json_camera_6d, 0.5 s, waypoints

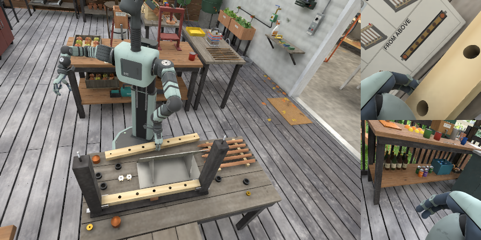R -770 -188 1290, 26 87 41, -61 48 -63, 61, tips 13 2 105, 20 76 106, 5 76 105, -8 34 55. L -179 184 1423, -23 58 78, -33 -80 50, 53, tips 13 -8 104, 21 -74 105, 5 -74 105, -8 -36 47. Base. Camera 1814, 15 -72 -68
{"right": {"position": [-0.770, -0.188, 1.290], "rotation": [0.746, 0.091, -0.659, -0.613, 0.481, -0.627], "gripper": 0.061, "thumb": [0.013, 0.002, 0.105], "index": [0.020, 0.076, 0.106], "middle": [0.005, 0.076, 0.105], "ring": [-0.008, 0.034, 0.055]}, "left": {"position": [-0.179, 0.184, 1.423], "rotation": [-0.917, 0.141, -0.373, -0.328, -0.799, 0.504], "gripper": 0.053, "thumb": [0.013, -0.008, 0.104], "index": [0.021, -0.074, 0.105], "middle": [0.005, -0.074, 0.105], "ring": [-0.008, -0.036, 0.047]}, "base": [0.000, 0.000, 0.000]}

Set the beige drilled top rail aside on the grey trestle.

{"right": {"position": [-0.769, -0.188, 1.291], "rotation": [0.746, 0.091, -0.660, -0.613, 0.481, -0.627], "gripper": 0.061, "thumb": [0.013, 0.002, 0.105], "index": [0.020, 0.076, 0.106], "middle": [0.005, 0.076, 0.105], "ring": [-0.008, 0.034, 0.055]}, "left": {"position": [-0.179, 0.193, 1.434], "rotation": [-0.917, 0.141, -0.373, -0.328, -0.799, 0.505], "gripper": 0.039, "thumb": [0.014, -0.038, 0.097], "index": [0.019, -0.059, 0.105], "middle": [0.004, -0.055, 0.101], "ring": [-0.008, -0.035, 0.047]}, "base": [0.001, 0.000, 0.000]}
